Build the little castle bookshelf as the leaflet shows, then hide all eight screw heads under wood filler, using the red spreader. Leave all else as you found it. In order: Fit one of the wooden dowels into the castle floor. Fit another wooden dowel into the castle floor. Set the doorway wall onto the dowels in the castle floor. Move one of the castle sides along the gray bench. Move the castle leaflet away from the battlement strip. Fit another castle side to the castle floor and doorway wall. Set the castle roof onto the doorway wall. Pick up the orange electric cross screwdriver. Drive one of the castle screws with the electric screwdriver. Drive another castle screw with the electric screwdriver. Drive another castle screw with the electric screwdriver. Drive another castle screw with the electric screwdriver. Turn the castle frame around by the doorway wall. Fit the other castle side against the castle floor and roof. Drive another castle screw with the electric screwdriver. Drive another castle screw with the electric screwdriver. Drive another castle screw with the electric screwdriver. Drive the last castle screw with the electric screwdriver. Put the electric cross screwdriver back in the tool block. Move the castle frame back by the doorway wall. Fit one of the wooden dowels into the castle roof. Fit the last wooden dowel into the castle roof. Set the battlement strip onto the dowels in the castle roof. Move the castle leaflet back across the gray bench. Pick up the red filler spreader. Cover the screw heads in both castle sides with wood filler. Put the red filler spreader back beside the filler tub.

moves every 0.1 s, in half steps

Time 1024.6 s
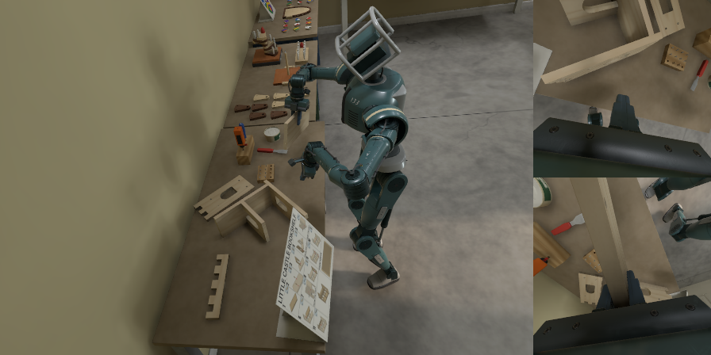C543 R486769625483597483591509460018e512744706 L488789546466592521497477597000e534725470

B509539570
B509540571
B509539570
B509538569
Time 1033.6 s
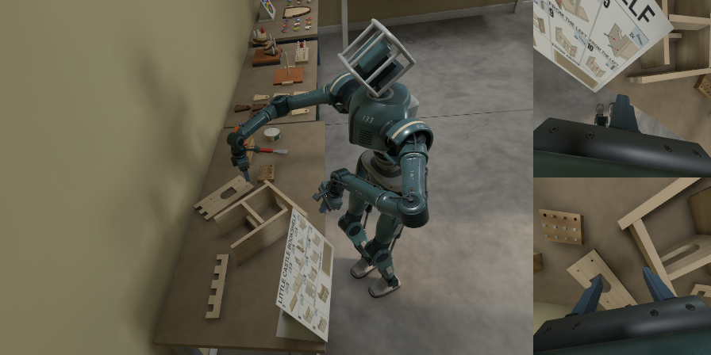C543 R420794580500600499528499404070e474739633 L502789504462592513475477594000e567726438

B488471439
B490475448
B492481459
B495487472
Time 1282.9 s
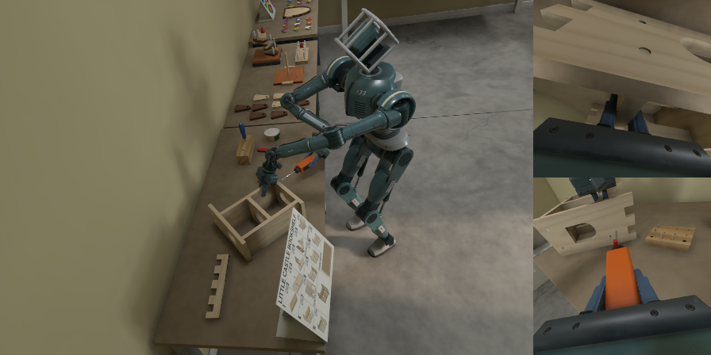C543 R493826614427544447441498581042e482774690 L435819562459586471559501420018e528748565

hold
hold
hold
R500496498497504496500
R499494496497508492500
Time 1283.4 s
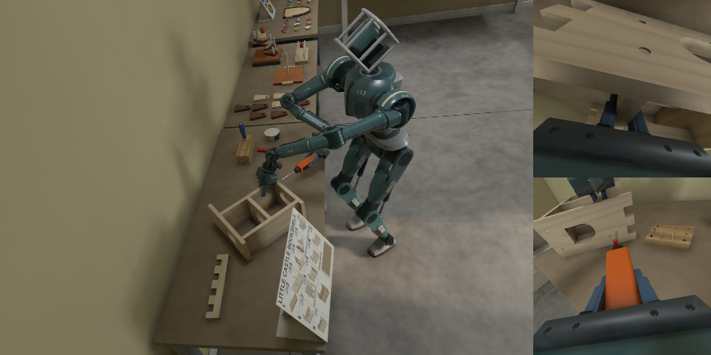C543 R493826614427545448442500582042e482774690 L435819562459586471559501419018e528748565

R497490494493514485500
R497484492490518479500
R492482491490522475500
R490480491490524475500
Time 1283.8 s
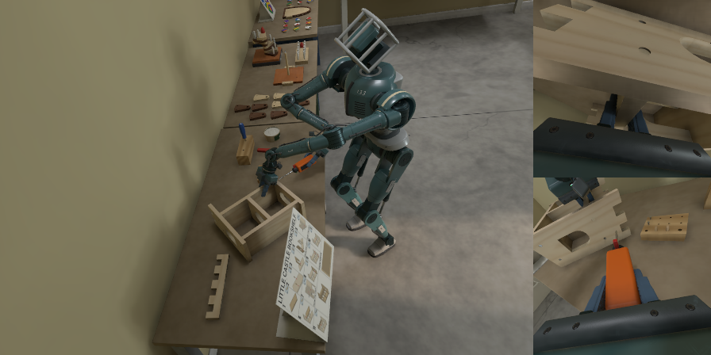C543 R491823612428554456456514589042e482775690 L435819562459586471559501419018e528748565

R486476492489524473500
R483474493489524473500
R477472494487524474500
R473468496488524476500
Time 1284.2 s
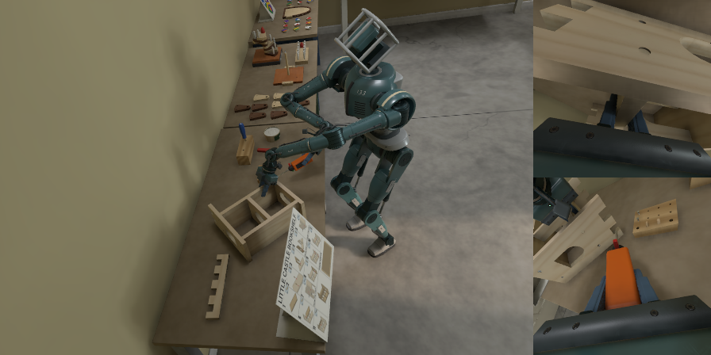C543 R487818611433565464477528593042e482775692 L435819562459586471559501419018e528748565

R467464499490524475500
R462462502489524473500
R456460503489524473500
R452458504490524475500
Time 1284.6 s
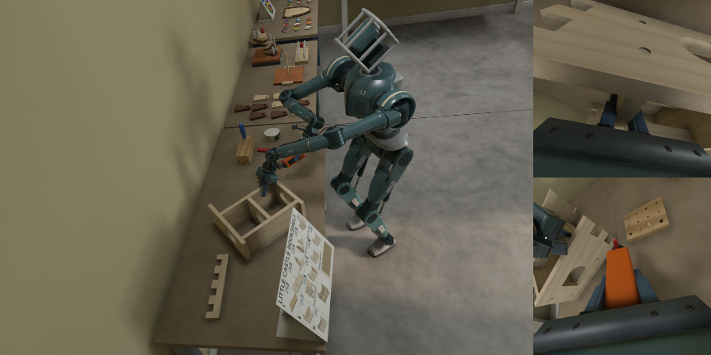C543 R478810612441575470501537593042e481773696 L435819562459586471559501419018e528748565

R448456505490524475500
R444454507487524474500e493474519
R442452508487524474500e492470522
R441452508490524475500e494476511
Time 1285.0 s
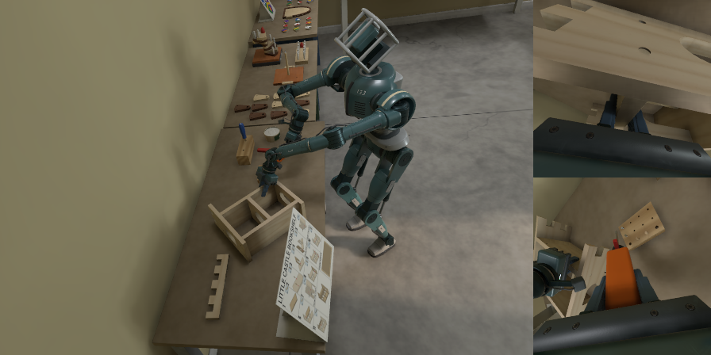C543 R466800613453584473525543587042e479767700 L435819562459586471559501419018e528748565

R439454508490524475500e495480509
R437456511489524473500
R439458510489524473500
R441460508490524475500
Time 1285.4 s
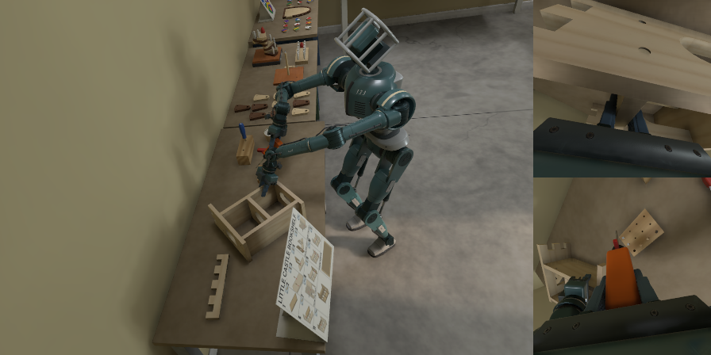C543 R453791615466590473549541577042e478763701 L435819562459586471559501419018e528748565

R444464505490524475500
R448468503489524473500
R452472502490524475500
R455478499490524475500
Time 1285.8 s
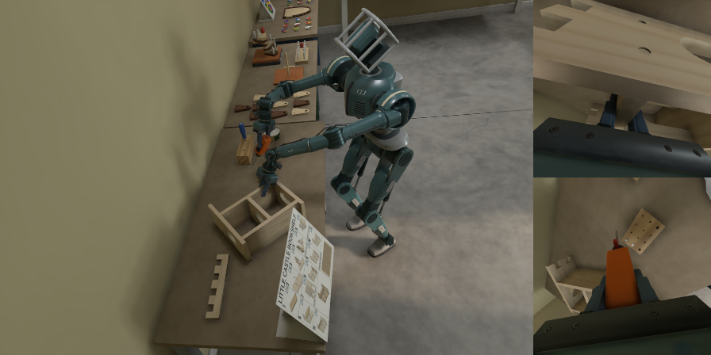C543 R441785616479594471569535563042e477760698 L435819562459586471559501419018e528748565

R461484498489526473500
R467488496489526473500
R470492493490524475500
R474496492490524475500
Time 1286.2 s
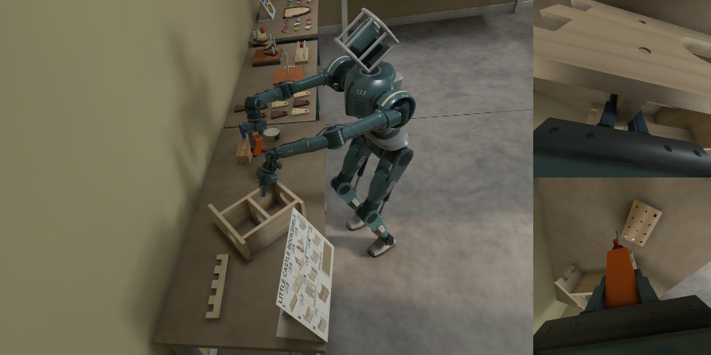C543 R434783615493594466585523546042e477758692 L435819562459586471559501419018e528748565

R478500490489524473500
R482504489489524473500
R485506486490524475500
R488506488490522477500
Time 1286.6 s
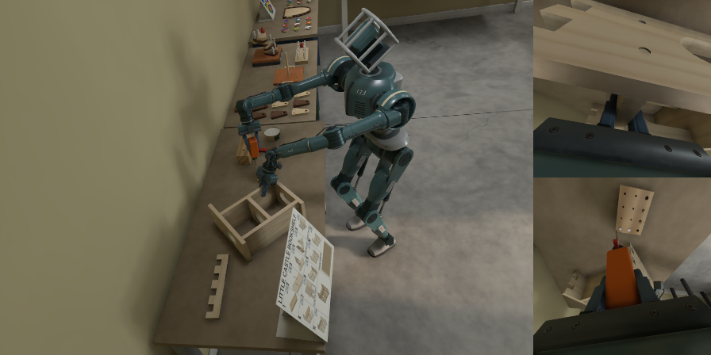C543 R430785612505591459595508529042e478757686 L435819562459586471559501419018e528748565

R492504491493516483500
R497502494496510489500
R499500496
hold
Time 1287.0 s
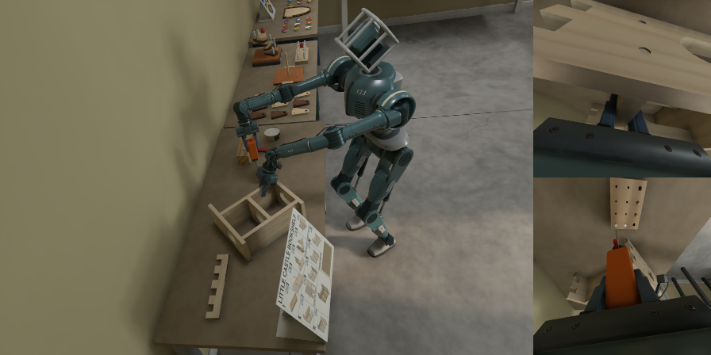C543 R429785611508590456597502523042e478757683 L435819562459586471559501419018e528748565

R500498500500500500500
hold
hold
R502506500
R502518500
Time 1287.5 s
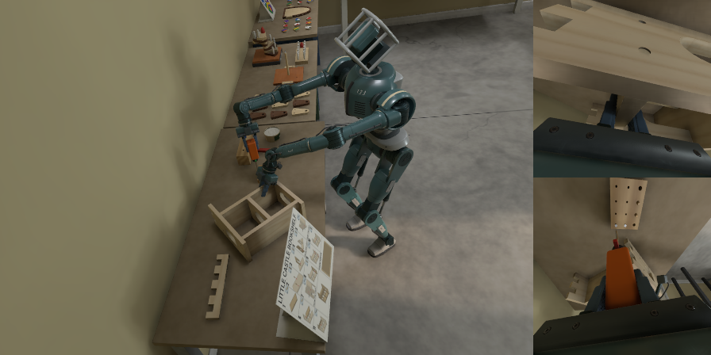C543 R429787611509590456597502523042e478757683 L435819562459586471559501419018e528748565

R502528500
R502526500
R502520502
R500510502
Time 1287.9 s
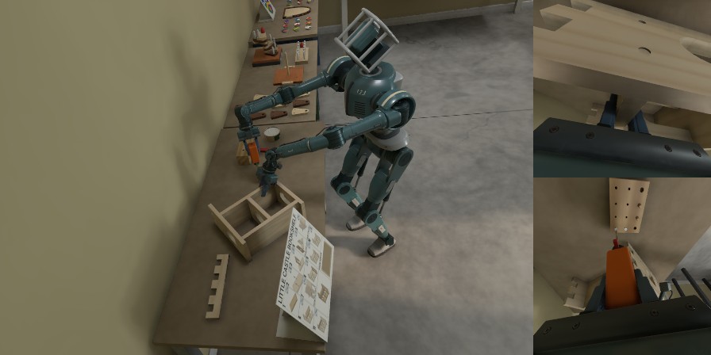C543 R430792611509590457597502523042e478760684 L435819562459586471559501419018e528748565

R500502500
hold
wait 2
R502498500
R502500500
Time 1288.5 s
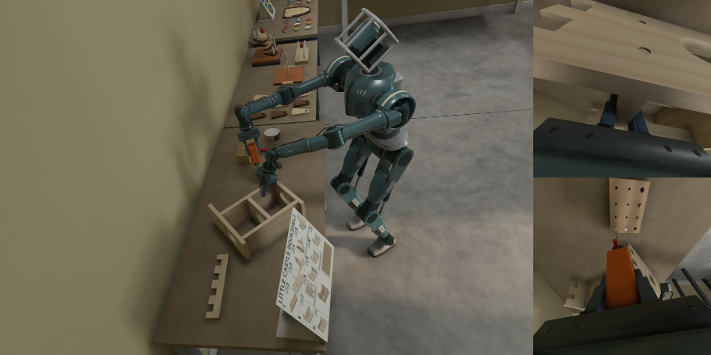C543 R430793611509590456597502523042e479761684 L435819562459586471559501419018e528748565

R500504500
R500508500
R502510500
R502508500
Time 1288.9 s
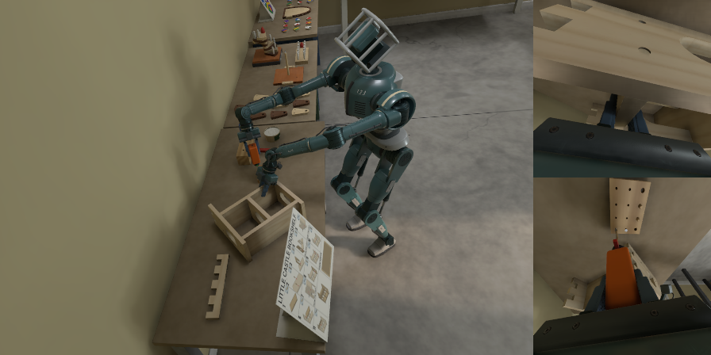C543 R430794611508590457597502523042e479761684 L435819562459586471559501419018e528748565

R500510500
R500510500500500498500
hold
hold
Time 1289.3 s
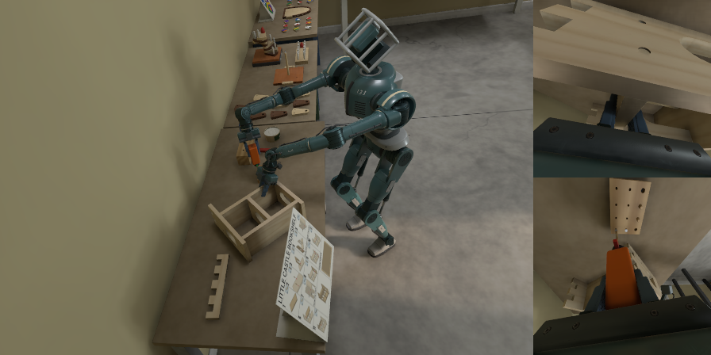C543 R430794611509590457597502523042e479761684 L435819562459586471559501419018e528748565

hold
hold
hold
hold
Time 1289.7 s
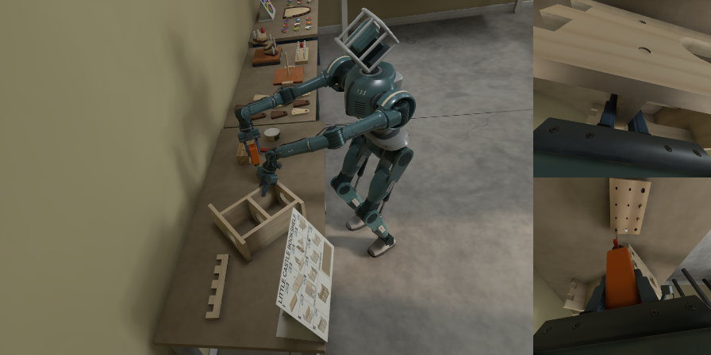C543 R430794611509590457597502523042e479761684 L435819562459586471559501419018e528748565

hold
hold
hold
hold
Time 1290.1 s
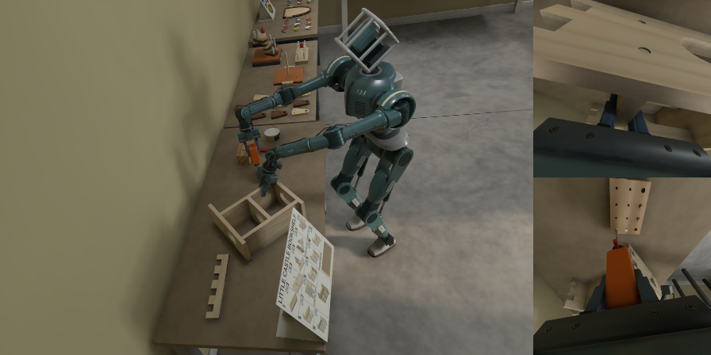C543 R430794611509590456597502523042e479762684 L435819562459586471559501419018e528748565

R502498500
R502488500
R502470500
R502450500
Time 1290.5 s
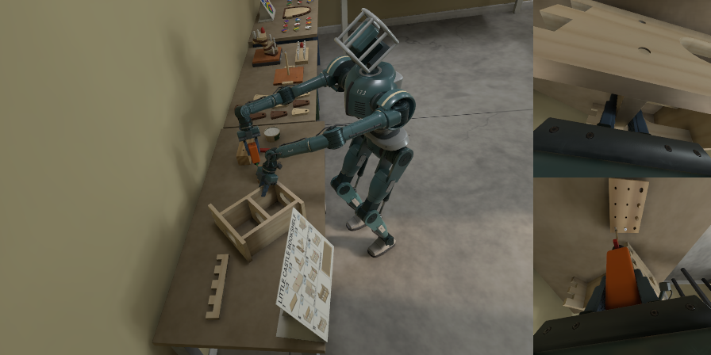C543 R430790611509590457597501523042e478760684 L435819562459586471559501419018e528748565

R502444500500498502500
R504446501501496506500
R513454506504490511500
R522462510507484517500e494484525
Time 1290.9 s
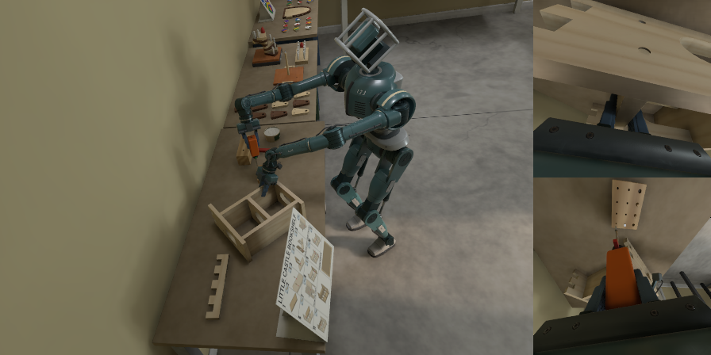C543 R432780612506591459596507528042e478756684 L435819562459586471559501419018e528748565

R529468513508478523500
R533472515509476527500
R537478514511476529500
R539482512511476527500
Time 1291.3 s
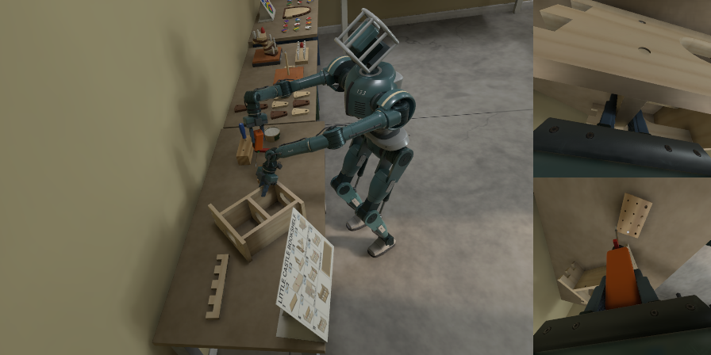C543 R439775615493594466587522545042e477755692 L435819562459586471559501419018e528748565

R540488509511474527500
R544496507511474527500
R548502506511476527500
R551508503511476527500
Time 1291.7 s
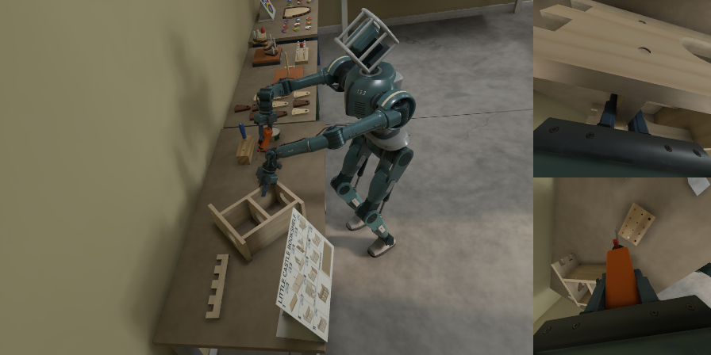C543 R449775616480594471571534562042e477755697 L435819562459586471559501419018e528748565

R553516503511476527500
R555522501511474527500
R559528498511474527500
R562534496511476529500
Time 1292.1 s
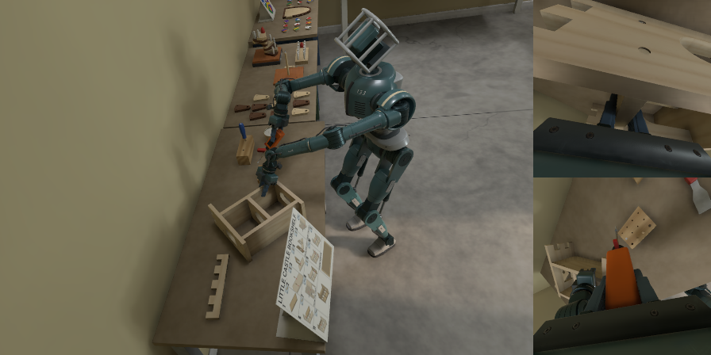C543 R461781616466590473550541576042e477758700 L435819562459587471559501419018e528748565

R562540496511476529500
R562544494511476527500
R561546492511476527500
R561548490511474527500
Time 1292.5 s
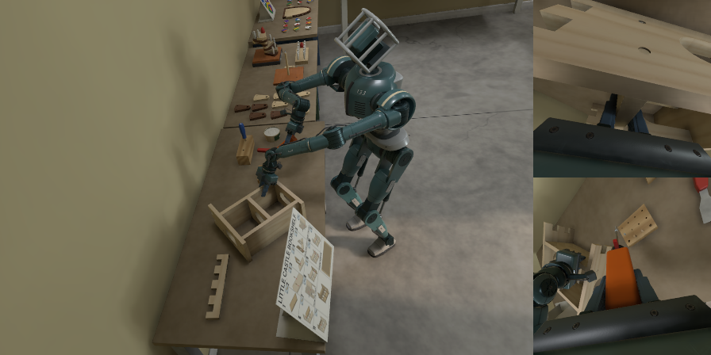C543 R474791615453584473526542587042e478762699 L435819562459587471559501419018e528748565

R557550490511474527500
R553550491511476527500
R549548490511476529500
R545546490511476529500
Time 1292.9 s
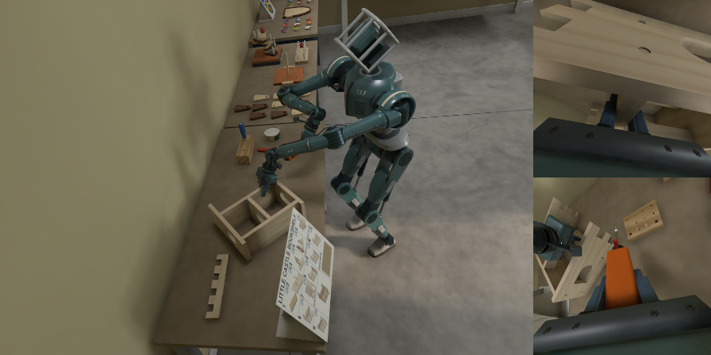C543 R485802612441575470501538593042e479766693 L435819562459587471559501419018e528748565

R541544489511474529500
R537540490511474527500
R529534491511476527500
R525530492511476529500
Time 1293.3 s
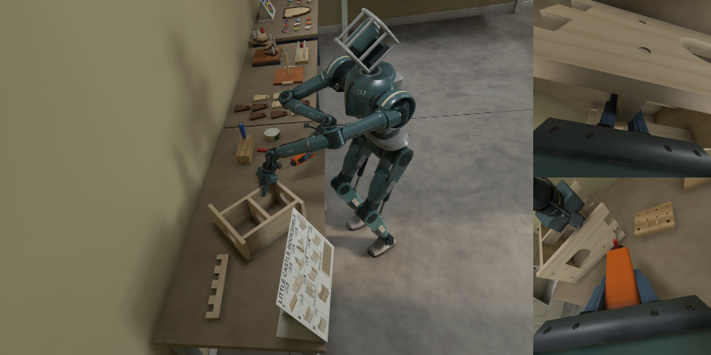C543 R492810610433565464477528593042e480769687 L435819562459587471559501419018e528748565

R519526491511476529500
R515522491511476529500
R509518492511476527500
R507516493511474527500
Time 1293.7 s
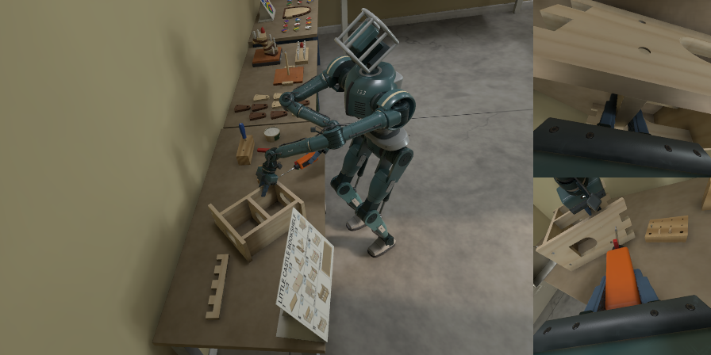C543 R495815609428554456455513589042e481769682 L435819562459587471559501419018e528748565

R503514493509476527500
R501510494508478525500
R501506494507484519500
R501502496504490513500
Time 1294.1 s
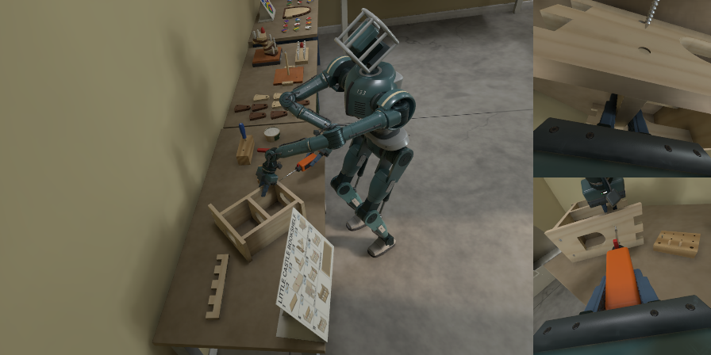C543 R495818607427545448442500581042e481767680 L435819562459586471559501419018e528748565

hold
R500498500
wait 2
R495500497
R493500495
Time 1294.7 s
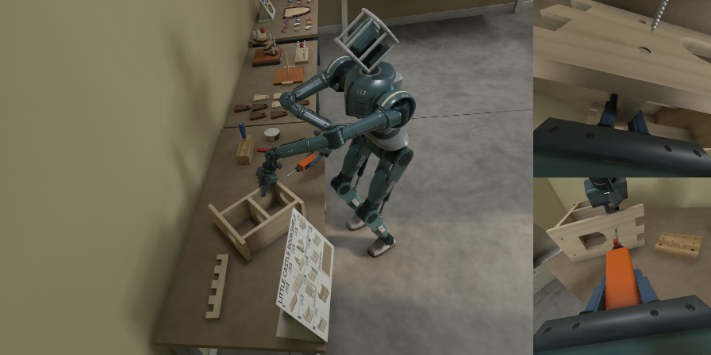C543 R495818607427544448441499581042e481766679 L435819562459586471559501419018e528748565

R491500493
R491498493
R495498495
R498498498500500502500
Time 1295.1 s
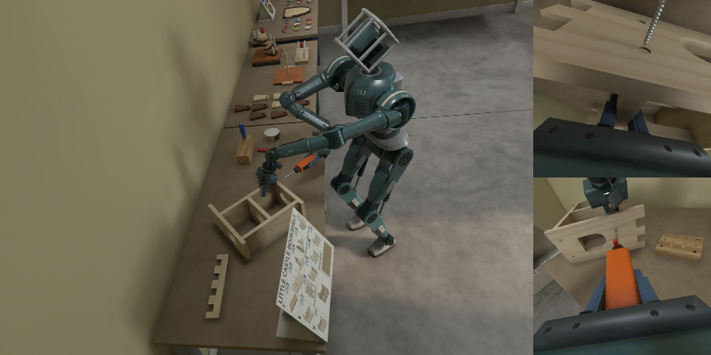C543 R493818606427544448441499581042e481766679 L435819562459587471559501419018e528748565

hold
hold
R500498498
R497498496
R495498493
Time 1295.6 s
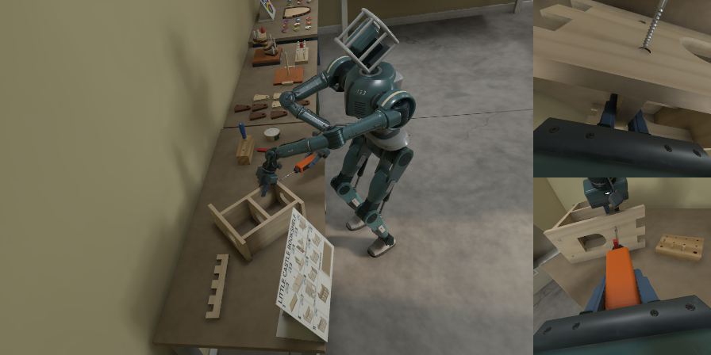C543 R493818605427544448441498581042e481766679 L435819562459586471559501419018e528748565

R493498493
R495498493
R497500496
R500500498
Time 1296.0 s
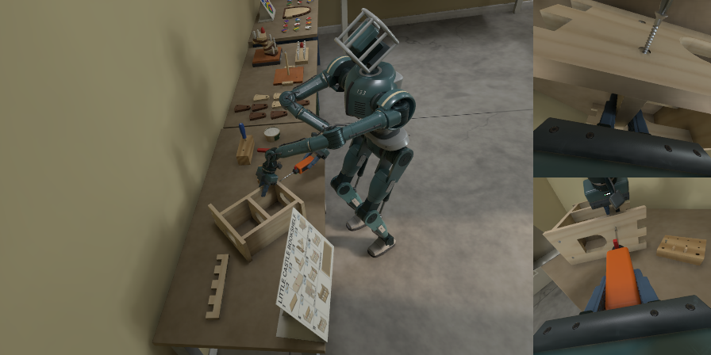C543 R491818604427544448441498581042e481765679 L435819562459586471559501419018e528748565

hold
R500498500
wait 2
R495498497
R491498493
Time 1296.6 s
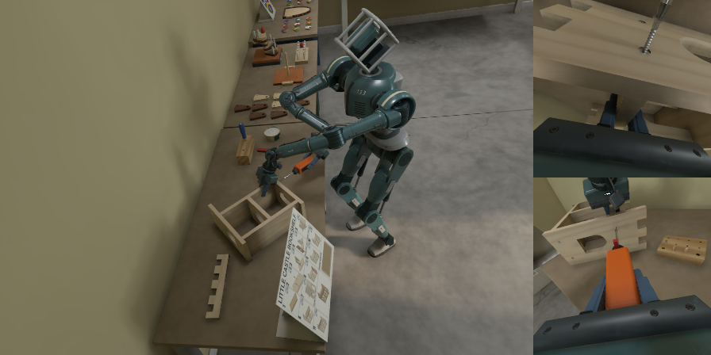C543 R490818604427544448441498581042e481765679 L435819562459586471559501419018e528748565

R488498490
R486498490 L502500500
R486498490 L504502499
R488498492 L506502501
